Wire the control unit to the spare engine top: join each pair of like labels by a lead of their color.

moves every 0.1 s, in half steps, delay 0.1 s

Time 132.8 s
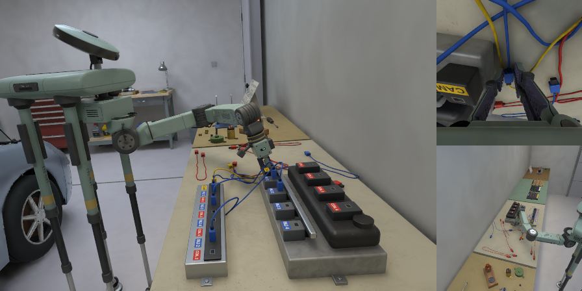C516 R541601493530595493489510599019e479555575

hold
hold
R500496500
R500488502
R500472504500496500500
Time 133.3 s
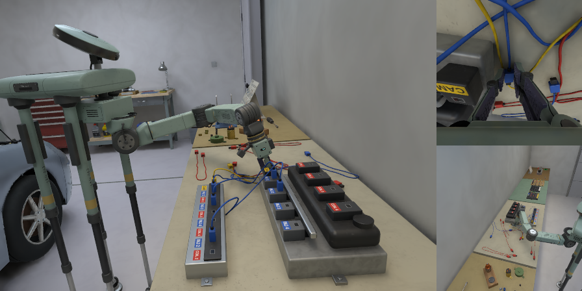C516 R541601493530595493489510599018e479555575

R500454508500490500500
R500438508500480502500e498474486
R500432508502470506500
R500432508502462506500
R500428510502460506500
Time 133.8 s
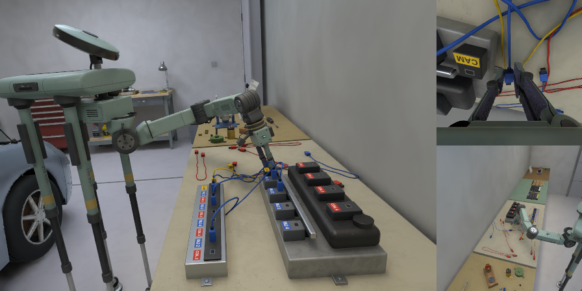C516 R541585495528596500468509594018e478547571

R498428512500460506500
R496430512500460506500
R492432512500460506500
R488434514500460506500
R481436515500462506500
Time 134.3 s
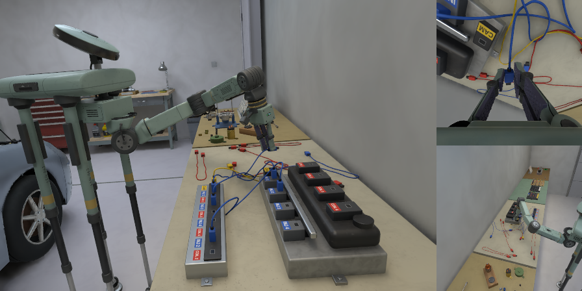C516 R540569498522597508439507579018e476537563

R475438517498460506500
R465448519498460506500
R453462522498460506500
R443476522498460506500
R437492520496462506500
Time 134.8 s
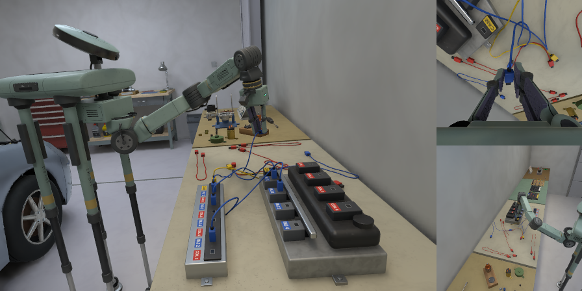C516 R529555504513598512413505549018e473530564

R434500512496462508500
R434504502494460508500
R434502486494460506500
R439500470494462506500
R447496456494460506500
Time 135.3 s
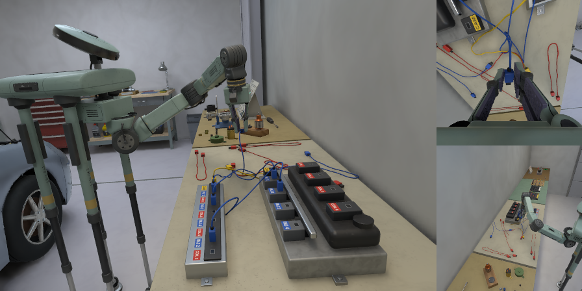C516 R513555503505599510402503519018e471528570

R458496447492460506500
R466496439490460504500
R474498435490462502500
R482498433490462502500
R492498432490462500500
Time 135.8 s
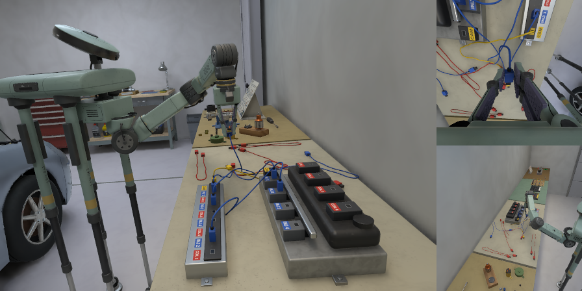C516 R504554487499600503402499480018e471526562

R498498432488460498500
R502500430488462498500
R506502430486462496500
R512502430486462494500
R514502434486462492500
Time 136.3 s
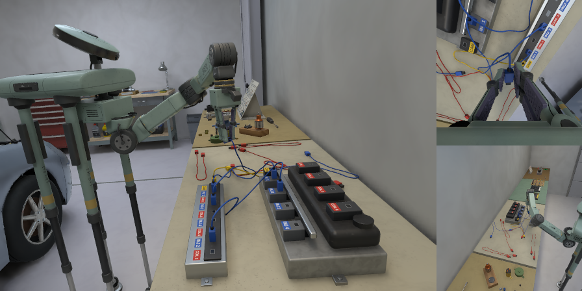C516 R504554471501600494413498451018e471525551

R516502437486464492500e507512462
R518502435486464490500e509520460
R520502435486466490500e507516460
R520500435486466486500e505516460
R522498437487466484500e501512458
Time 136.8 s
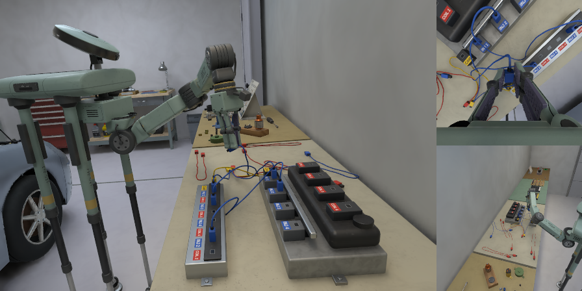C516 R510554452515598484436497423018e473529540

R524498437489466482500e497510456
R526492437489466480500e496510452
R528488439489468478500e490504452
R532486441489470476500e486500449
R534480445489472474500e486506445
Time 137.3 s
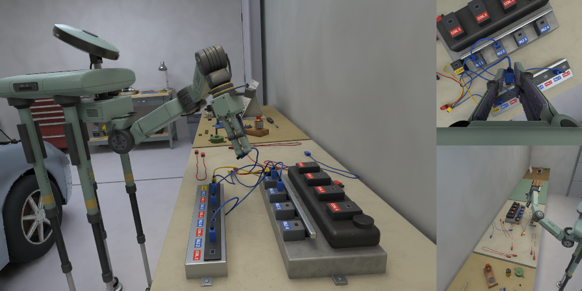C516 R517553435537591482461498408018e471530527

R536476449491472472500e482506445
R540474451491474470500e482508441
R544472453493476468500e478508441
R545482457493478466500e480508445
R547500458495478464500
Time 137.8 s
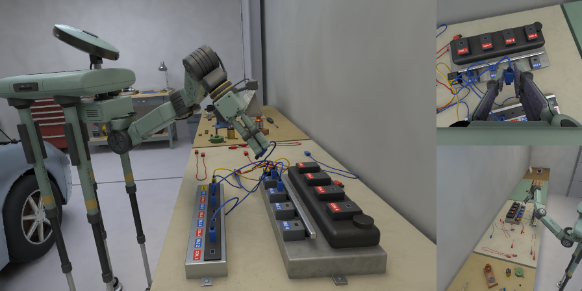C516 R526547424559579487481498402018e465532511

R541524463497482462500
R529550473497484462500
R519568483499486460500
R510574490499488460500
R504572494501490462500
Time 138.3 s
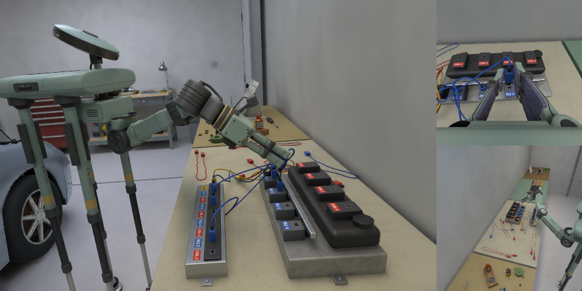C516 R534559417586551497497499400018e466540507

R500564498501494466500
R498552498501496474500
R498534500501496484500
R500516500500498494500e498504494
R500508500500500498500e498496498
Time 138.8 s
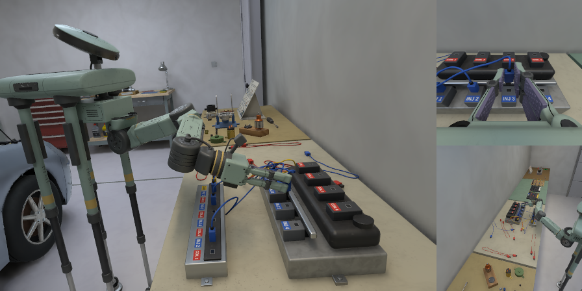C516 R534571416594533501501500400018e467545505

hold
hold
hold
R500502504492510498500
R498508506486520496500
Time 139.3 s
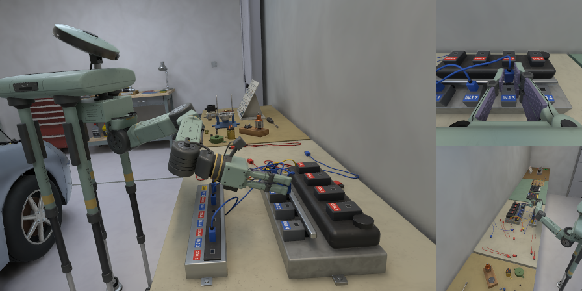C516 R534572416595531495496496400018e468544507

R500514506488516498500
R500516500
R500516498
R500516500
R500514502
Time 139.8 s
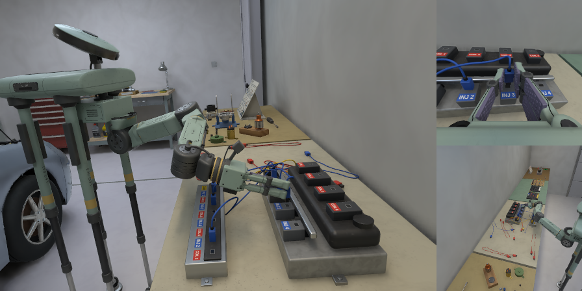C516 R534575417595530490491493401018e471545513

R500514500
R502516500
R502520500
R504528502502500502500
R508540502504500506500
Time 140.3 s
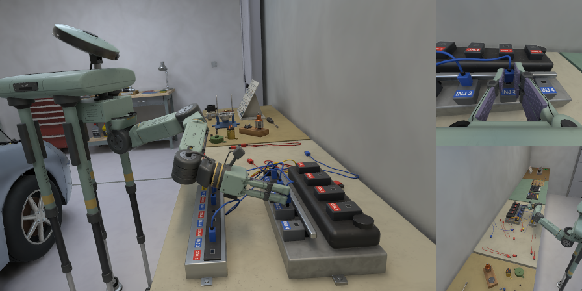C516 R534579417595530489491493401018e472547513

R512554504506498510500
R514548504504498508500
R514550504
R512546504
R508532502502500508500
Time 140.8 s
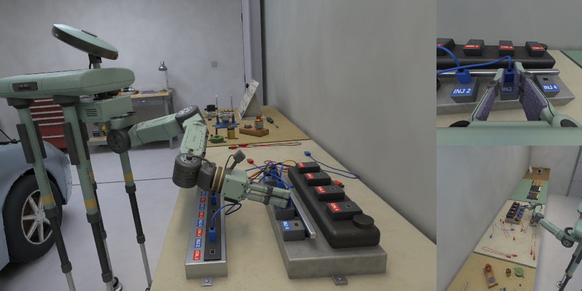C516 R534581417595530490491493401018e472549512

R504516502502500504500
R500504502500500502500
R498496502
R498494502500498500500
hold
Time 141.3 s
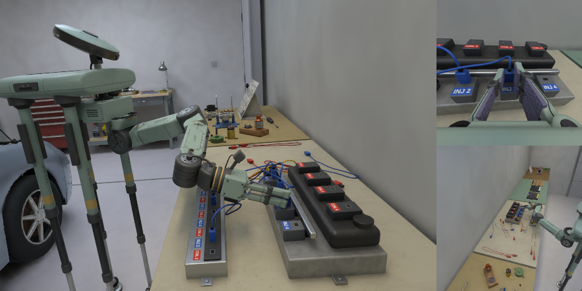C516 R534581417595530490491493401018e472548513

hold
R500498500500500500500
hold
hold
R498498500
R500500500
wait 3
R500500500500500500513
R498498500
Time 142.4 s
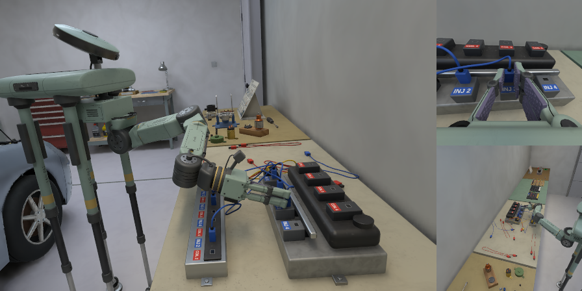C516 R534581417595531490491493401018e472548512

R498496500
R498496500
hold
R494498500
R484496499
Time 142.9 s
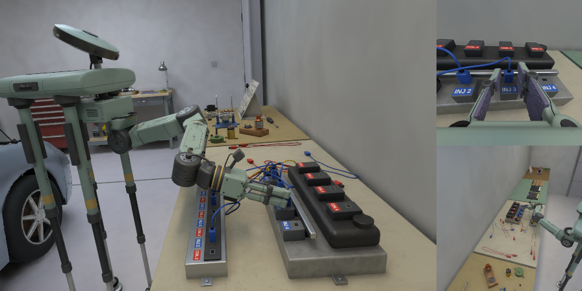C516 R533580417595531490491493401031e472548512

R468484499500500506500
R454470500502498514500
R450450498501492524500
R456436497503486530500
R466424497503482534500
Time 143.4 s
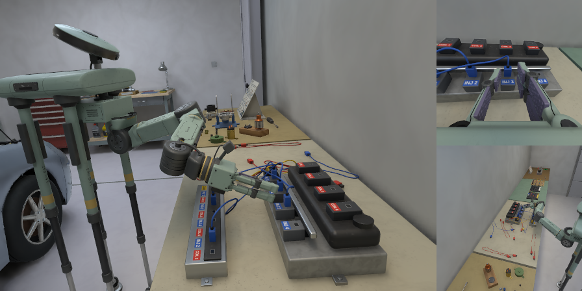C516 R523570416589545495497493400031e469542510

R480420501501478532500
R487426520499474530500
R489438540497472528500
R492456560497472526500
R496472572497472524500
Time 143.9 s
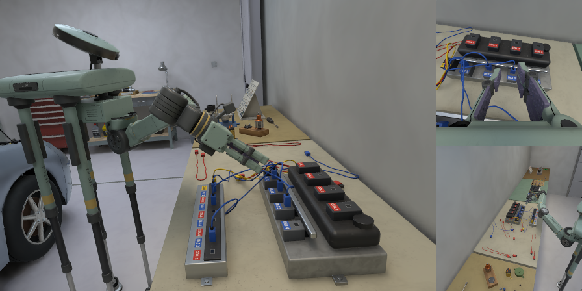C516 R519553423573567512521495402031e461534503

R497486578495470522500
R497494578495468520500
R495500580493466520500
R497504582493466522500
R499506580491468520500e514478547
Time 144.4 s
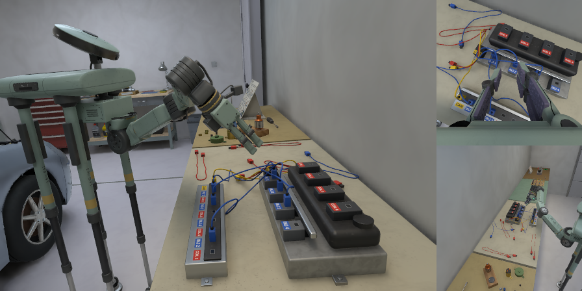C516 R518551442556579525546496411031e465532511

R499508580491466518500e508466556
R497506582491464516500e506464558
R497508582489464518500e508472564
R497510582487466516500e512478568
R497508584487466516500e512484572
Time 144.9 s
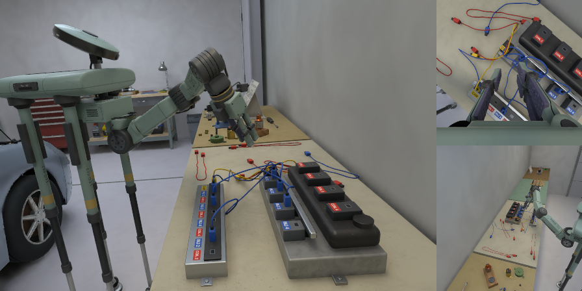C516 R517553465532590530573497431031e467524528

R497508582488466514500e512490572
R497510582488464512500e511494576
R497512582488464512500
R497516582486464512500
R497522580486464510500
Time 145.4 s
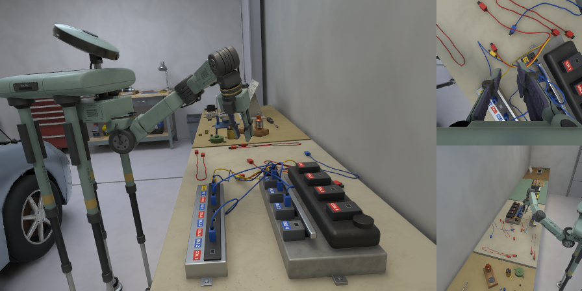C516 R516556486514596526590499457031e470523548

R497528578486464508500
R496536572486466506500
R496546566486466506500
R498558556486466504500
R498566548486464504500
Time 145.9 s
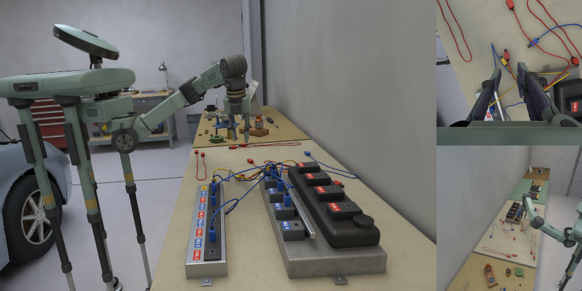C516 R515565503503599517599499485031e470527571

R499572534486464502500
R499578522484464501500
R500576510486466500500
R498566504488468498500
R498552500490476498500
